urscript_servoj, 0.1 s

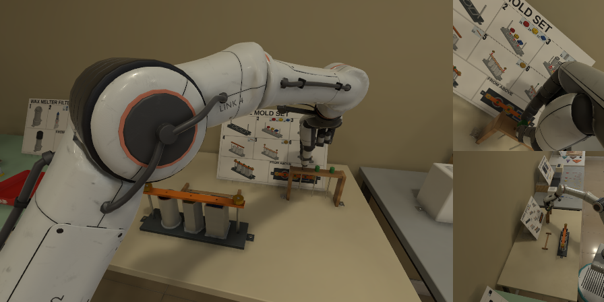R joints 20 32 67 14 60 -66, 790 -147 165, 5 1 -100, 95 30 5, 0, tips 21 50 176, 23 79 178, 9 62 93, -14 58 82, -30 58 75. Torso joints 371. Base. Camera 146 -242 495, 77 47 -44, 51 -86 -2
servoj([0.3420, 0.5521, 1.1670, 0.2365, 1.0517, -1.1504])
rq_move(255)
set_thumb([0.021, 0.050, 0.176])
set_index([0.023, 0.079, 0.178])
set_middle([0.009, 0.062, 0.093])
set_ring([-0.014, 0.058, 0.082])
set_little([-0.030, 0.058, 0.075])
set_torso([0.371])
set_base([0.000, 0.000, 0.0000])

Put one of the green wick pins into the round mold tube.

servoj([0.3409, 0.5539, 1.0596, 0.1621, 1.1646, -1.1218])
set_thumb([0.023, 0.069, 0.169])
set_index([0.026, 0.059, 0.170])
set_middle([0.009, 0.063, 0.089])
set_ring([-0.015, 0.060, 0.080])
set_little([-0.030, 0.059, 0.073])
